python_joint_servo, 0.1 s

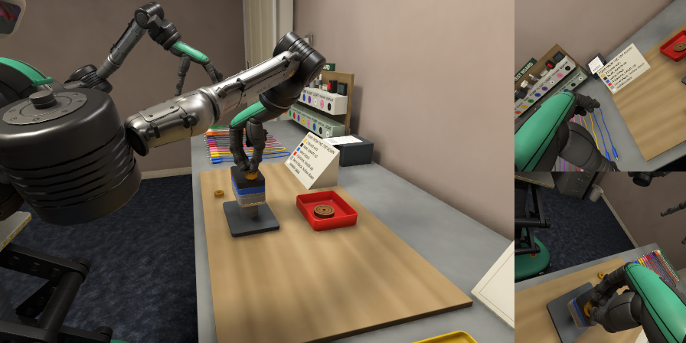R joints 103 15 -75 54 119 -97 -80, 565 -15 959, 1 2 -100, -56 83 1, 7, tips 15 36 124, 24 58 126, 6 57 125, -10 40 66, -22 39 59. L joints 97 78 -50 116 82 -91 35, 489 325 1067, 0 0 -100, -100 0 0, 96, tips 15 12 123, 21 -106 124, 4 -106 125, -12 -107 122, -28 -104 102. Torso joints 168. Camera 472 -537 1165, 19 90 -39, 98 -22 -3
right.servo_j([1.805, 0.270, -1.315, 0.947, 2.082, -1.688, -1.396])
right.gripper.move(0.007)
right.move_thumb(0.015, 0.036, 0.124)
right.move_index(0.024, 0.058, 0.126)
right.move_middle(0.006, 0.057, 0.125)
right.move_ring(-0.010, 0.040, 0.066)
right.move_little(-0.022, 0.039, 0.059)
left.servo_j([1.689, 1.365, -0.873, 2.022, 1.425, -1.593, 0.604])
left.gripper.move(0.096)
left.move_thumb(0.015, 0.012, 0.123)
left.move_index(0.021, -0.106, 0.124)
left.move_middle(0.004, -0.106, 0.125)
left.move_ring(-0.012, -0.107, 0.122)
left.move_little(-0.028, -0.104, 0.102)
torso.move(0.168)

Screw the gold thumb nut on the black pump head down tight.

right.servo_j([1.809, 0.269, -1.353, 0.946, 2.092, -1.678, -1.412])
right.move_thumb(0.015, 0.036, 0.125)
right.move_middle(0.006, 0.058, 0.125)
right.move_ring(-0.010, 0.040, 0.065)
right.move_little(-0.021, 0.039, 0.059)
left.servo_j([1.691, 1.359, -0.872, 2.020, 1.424, -1.597, 0.606])
